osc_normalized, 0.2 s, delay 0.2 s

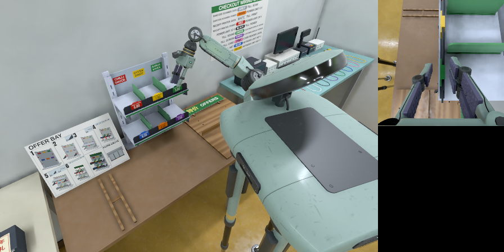R 675 224 420, -17 50 -85, 94 34 1, 33. Base. Camera -297 410 983, 73 -18 -66, -28 -96 -5

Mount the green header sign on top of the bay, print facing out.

[-0.282, -0.107, -0.059, -0.054, -0.025, -0.019, -0.42, 0.000, 0.000, 0.000]
